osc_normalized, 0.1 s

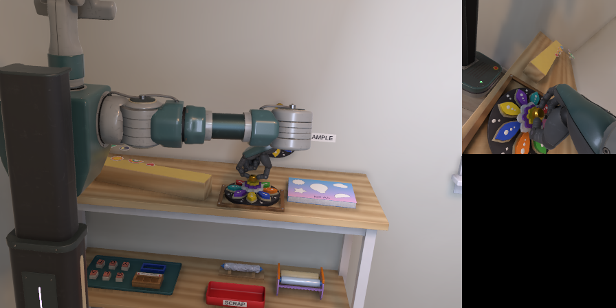R 428 -420 55, 0 1 -100, 12 99 1, 11, tips 18 29 107, 18 64 108, 6 45 63, -10 42 56, -22 41 51. Base. Camera -943 -445 639, 94 7 -34, 9 -99 5

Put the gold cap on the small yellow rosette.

[0.001, -0.001, -0.009, 0.000, 0.000, 0.000, 1.00, 0.000, 0.000, 0.000, 0.000, 0.000, 0.000, 0.000, 0.000, 0.000, 0.000, 0.000, 0.000, 0.000, 0.000, 0.000, 0.000, 0.000, 0.000]
